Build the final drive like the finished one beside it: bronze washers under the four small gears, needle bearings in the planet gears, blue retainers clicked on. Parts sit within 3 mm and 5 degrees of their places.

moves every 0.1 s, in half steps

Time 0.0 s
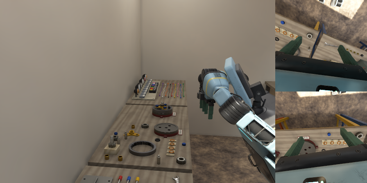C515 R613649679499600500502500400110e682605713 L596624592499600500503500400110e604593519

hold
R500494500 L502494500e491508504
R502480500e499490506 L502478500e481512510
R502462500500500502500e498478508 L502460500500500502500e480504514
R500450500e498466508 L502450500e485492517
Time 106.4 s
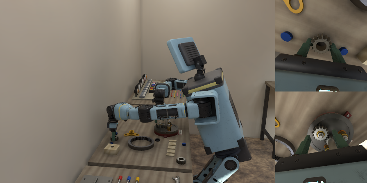C515 R544687730500600500575500566066e575631801 L460704693500600500498500400058e516639641

R496484517500538500500
R493486519500538500500
R493490521500538500500e511490513
R494494523500536500500e513490514
R494496523500536500500
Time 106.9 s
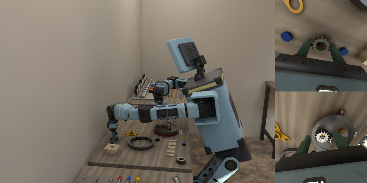C515 R542683736500600500595500532066e578629805 L460704693500600500498500400058e516639641

R492496523500538500500
R494498523500538500500
R494498525500536500500 L500500500
R494500523500536500500
R494502523500538500500 L500496500
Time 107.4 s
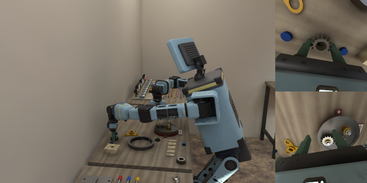C515 R540683743500600500600500497066e582629808 L460704693500600500498500400058e516639641

R492502525500538500500 L500482500500496500500
R492502525500536500500 L500464502500492500500
R494502523502536500500e510494509 L505442503500488500500
R494502523502538500500 L512424509500488500500
R492502523500538500500 L525422516500488500500
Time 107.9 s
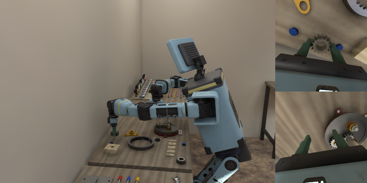C515 R538683749499600500593501462066e586629811 L461693694500600500505500400058e515634639

R494502523500536500500 L540434529500486500500
R494504523500536500500 L554452538500486500500
R492502523500538500500 L566464543500488498500
R492504523500538500500 L569470544500488498500
R494504523500536500500 L571472544500486500500
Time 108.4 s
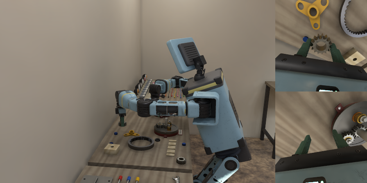C515 R536684756500600500574500432066e589630813 L476680704500600500517500402058e514628637

R494504523500536500500 L572470543500486500500
R494504523500538500500 L572470541500488500500
R494504523500538500500e511494507 L573470539500488498500
R494504523500536500500 L573472539500486498500
R492504523500536500500 L575470537500486500500
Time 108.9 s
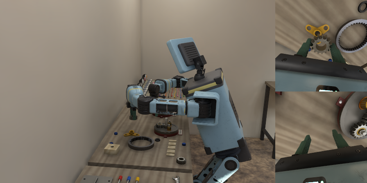C515 R535685761500600500549500413066e592630815 L494673714500600500528500404058e515625640

R494506523500538500500 L576470535500488500500
R494506523500538500500 L574470533500488500500
R492508523500536500500 L576472533500486498500
R493510521500536500500 L577472531500486498500
R495510519500536500500 L578470527500488500500e511476530
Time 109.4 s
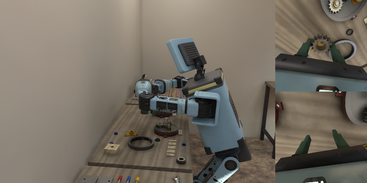C515 R533687768500600500512500401066e594631816 L517665724500600500542500409058e517621648

R497512514502534500500 L578470526500488500500
R498510508502528500500 L578470526500486500500
R499508504500516500500 L579472524500486498500
L579470524500488498500
L579470522500488500500
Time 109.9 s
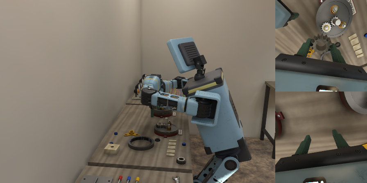C515 R532689771500600500492500400066e595632816 L539657730500600500552500415058e521616656

L582470520500486500500
L581476516500486500500
L579486515500488500500
L561520513500488500500
L541558508500488498500
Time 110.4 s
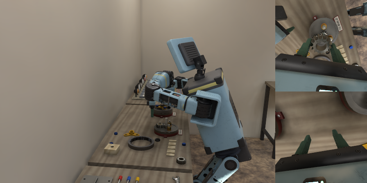C515 R532689770500600500492500400066e595632816 L559654735499600500563500422058e526612666

L522580503500486498500
L512584501500486500500
L508584500500488500500
L506580499500488500500
L502566499500488500500
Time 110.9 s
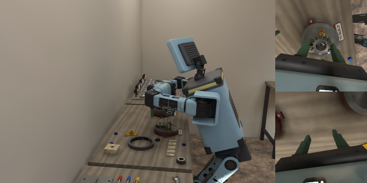C515 R532689770500600500492500400066e595632816 L563677735500600500572500430058e526624668

L500548500500490500500
L500526500
hold
hold
hold
hold
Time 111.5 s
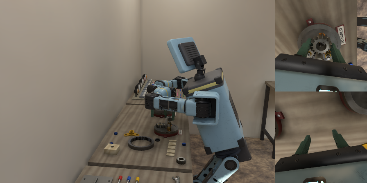C515 R532689770500600500492500400066e595632816 L563684735500600500575500434058e526628668

L500502500500498500500
L500506500
L500508498500498500500
L500508498
L502508499500498500500
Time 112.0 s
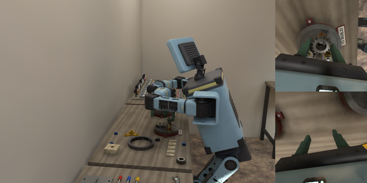C515 R532689770500600500492500400066e595632816 L563686735500600500576500435058e526629668

L502508500
L502508500
L500508500
L500510500
L498510500
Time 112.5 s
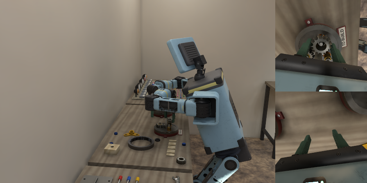C515 R532689770500600500492500400066e595632816 L563689735500600500576500435058e526630668

L500510500
L500508500
L500508500
L500510500
L500510498
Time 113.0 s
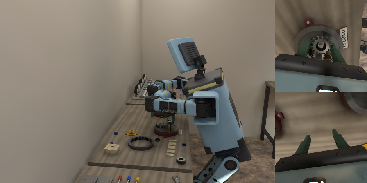C515 R532689770500600500492500400066e595632816 L563692735500600500576500435058e527632668

L500510498
L500510500
L500510500
L500508500
L500508500
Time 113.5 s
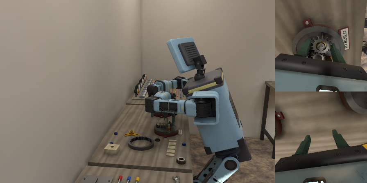C515 R532689770500600500492500400066e595632816 L563695735500600500576500435058e527633668

hold
hold
hold
R500500500500500500466 L500500500500500500513
hold
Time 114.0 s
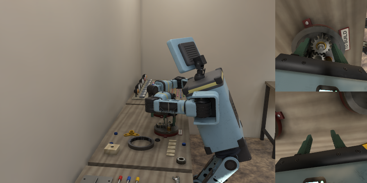C515 R532689770500600500492500400056e595632816 L563695735500600500576500435067e527634668

hold
hold
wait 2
R495494495 L500492500500504500500
R487480486 L500474498500514500500
R470472472500502500500 L498450493500524500500
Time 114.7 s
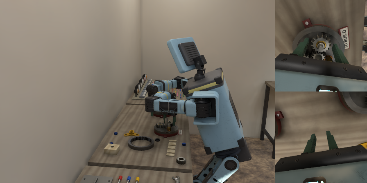C515 R531687769500600500492500400032e594632815 L563693735500600500573500432071e527632668

R447472454 L493426486500532500500
R432478442500502500500e426486449 L489420470500536500500
R427482437500502500500 L481428450500536498500
R428486435500502500500 L476448430500536498500
R428488435502502500500 L471472417500536500500
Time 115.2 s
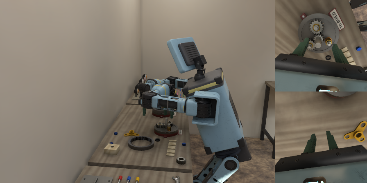C515 R516682756500600500490500400032e575629802 L560676727500600500550500414071e521623658

R426490434501502502500 L471490410500536500500
R426492434500502502500 L469500410500536500500
R436498443500502500500e452492426 L469506408500538500500
R453508457500502500500 L469508408498538500500
R471512476500502502500 L469506408498536500500e490502401
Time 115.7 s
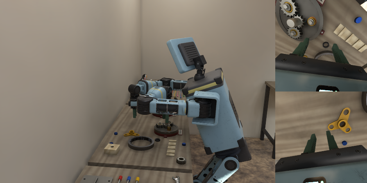C515 R496681738501600500488500401032e560628782 L551674699500600501514501401071e513624632

R488508491 L471506410500536500500e497500396
L471506410500536500500
L469506410500536500500
L469506408500536500500
L469506408498536501500
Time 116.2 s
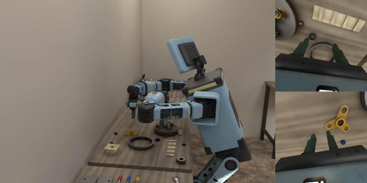C515 R495682737500600500487500401032e560629780 L542676675500600501480501402071e515626602

L469506410498536501500
L469506410500538500500
L469508410500538500500e557498393
L471512410500536500500
L474516423500534500500
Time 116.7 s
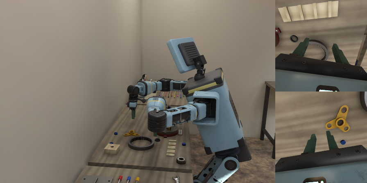C515 R495682737500600500487500401032e560628780 L534678650500600501448501415071e529626573

L481520444500532500500
L488518466498524501500
L495510486
L499502498500502500500
hold
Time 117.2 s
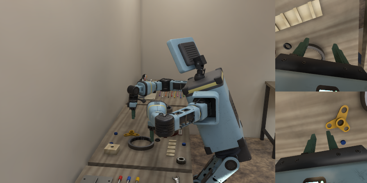C515 R495682737500600500487500401032e560629780 L531681642500600500434500425071e536628565

hold
B498500504
B491501516
B482501533
B473501549
